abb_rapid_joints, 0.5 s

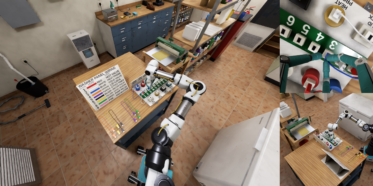R joints 70 120 -61 107 106 -85 -70, 282 -707 77, 2 1 -100, 50 86 2, 9, tips 0 -18 200, 6 3 199, -7 4 199. Torso joints 195. Base. Head -71 56. Camera 176 -72 902, 18 -53 -83, -95 -32 0
MoveAbsJ [70.4,120.4,-61.2,106.6,105.6,-85.5,-70.1], vmax, fine, tool0;
g_MoveTo 8.7;
Set_thumb [0.0,-17.9,199.8];
Set_index [5.8,3.5,199.2];
Set_middle [-6.7,3.6,199.3];
Set_torso [195.2];
Set_base [0.0,0.0,0.0];
Set_head [-71.4,55.8];

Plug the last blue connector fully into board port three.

MoveAbsJ [70.1,120.3,-60.3,106.4,105.9,-86.5,-70.0], vmax, fine, tool0;
g_MoveTo 17.4;
Set_thumb [0.0,-15.4,199.8];
Set_index [11.6,7.6,201.3];
Set_middle [-11.3,7.8,201.4];
Set_base [-0.1,-0.5,0.0];
